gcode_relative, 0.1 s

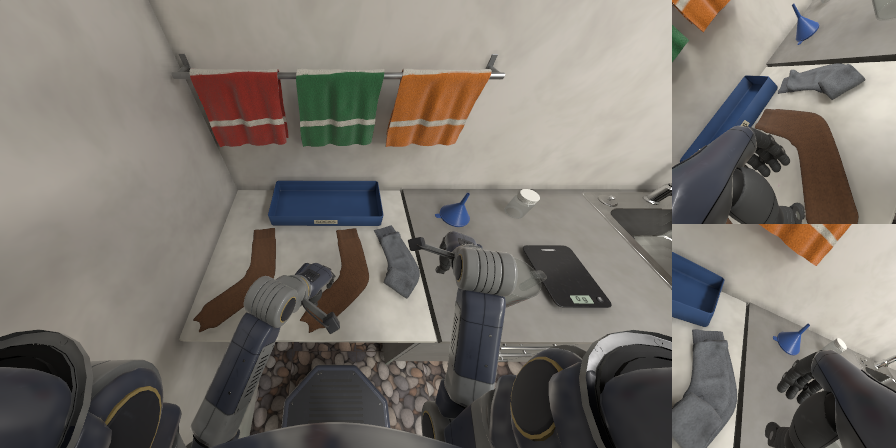R 388 -272 474, 9 -4 -100, 89 -44 9, 36, tips 15 21 124, 21 73 125, 4 72 126, -13 73 122, -28 75 109. L 330 40 401, 0 0 -100, -87 50 0, 46, tips 15 -16 124, 21 -77 125, 4 -77 125, -12 -78 122, -28 -80 109. Base. Head 0 52. Camera 107 0 986, 62 0 -79, 0 -100 0

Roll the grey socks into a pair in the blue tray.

T1 G91 G1 X-0.3 Y11.2 Z-11.8 A-0.5 B-0.6 C-1.4 S37.2
T2 G91 G1 X0.0 Y0.3 Z0.0 A0.0 B0.0 C0.0 S46.3
